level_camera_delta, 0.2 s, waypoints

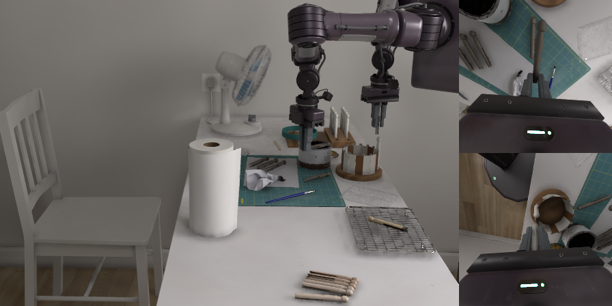R 480 520 1942, 0 100 0, -96 0 -29, 12. L 234 560 1818, 0 100 0, 54 0 -84, 11. Base. Camera 687, 0 31 95, 100 0 0

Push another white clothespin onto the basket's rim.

R499523500500500500488 L500500500500500500489 B500500500
